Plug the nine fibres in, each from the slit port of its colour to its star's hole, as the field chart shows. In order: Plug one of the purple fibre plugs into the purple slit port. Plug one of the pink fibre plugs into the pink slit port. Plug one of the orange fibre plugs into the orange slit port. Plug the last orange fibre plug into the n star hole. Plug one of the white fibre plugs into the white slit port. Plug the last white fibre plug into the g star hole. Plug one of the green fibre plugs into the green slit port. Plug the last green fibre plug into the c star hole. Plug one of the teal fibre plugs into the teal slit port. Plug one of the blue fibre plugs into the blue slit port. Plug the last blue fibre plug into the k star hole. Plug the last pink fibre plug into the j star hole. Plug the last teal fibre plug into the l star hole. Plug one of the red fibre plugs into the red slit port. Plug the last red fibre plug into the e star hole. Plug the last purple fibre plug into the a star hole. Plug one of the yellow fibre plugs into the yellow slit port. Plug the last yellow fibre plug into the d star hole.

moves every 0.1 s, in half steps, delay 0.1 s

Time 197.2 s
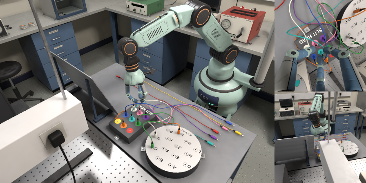C538 R500653430519596482468489406022t500477647i515509647m485509646e563573480

R590508504516544464500
R588510506516544464500
R582512505515544467500
R582514505517544465500
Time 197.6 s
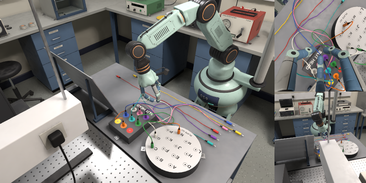C538 R519655431537591483439510422022t500477647i515509647m485509646e568568480

R581514506517544465500
R578514505515542467500
R581516506514544465500
R579518507514544465500
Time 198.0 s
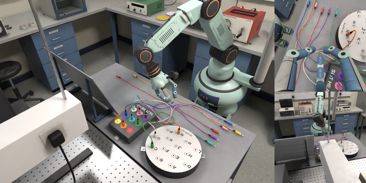C538 R537658432553582478423536448022t500477647i515509647m485509646e572565482

R576518507515542467500
R579520507515542467500
R581520506515544467500
R584522506515544467500
